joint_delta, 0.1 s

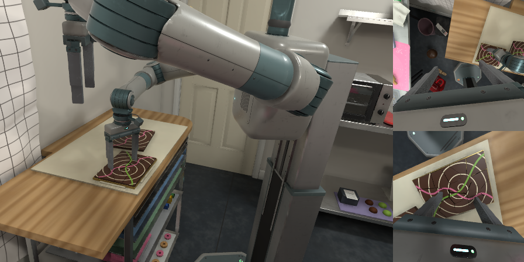R joints 65 39 -86 113 67 -86 -55, 517 -172 45, 0 0 -100, 77 63 0, 99. L joints 109 28 -88 97 108 -98 71, 586 105 413, 0 0 -100, 0 -100 0, 128. Torso joints 801. Base. Camera 421 842 634, -17 -90 -40, -99 14 10

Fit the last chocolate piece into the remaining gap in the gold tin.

R535527524594546449555500 L500500500501500500501500 B500500500
